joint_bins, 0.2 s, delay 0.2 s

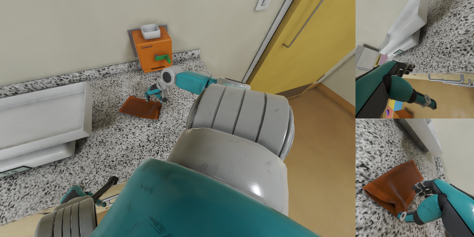R joints -7 55 6 84 75 -49 -32, 307 -353 51, 3 0 -100, 96 26 3, 48, tips 10 2 82, 14 60 83, 3 60 83, -8 60 80, -18 61 71. L joints 10 12 -48 132 -15 -103 44, 254 19 100, 0 0 -100, -100 0 0, 63, tips 10 8 81, 14 -69 82, 3 -70 83, -8 -70 80, -19 -69 68. Torso joints 498. Camera 54 -66 476, 24 -49 -84, -90 -44 0

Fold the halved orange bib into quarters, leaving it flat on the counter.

127 129 129 129 128 128 128 194 128 128 128 128 128 128 128 128 128 128 128 128 128 128 128 128 128 128 128 128 128 128 255 128 128 128 128 128 128 128 128 128 128 128 128 128 128 128 128
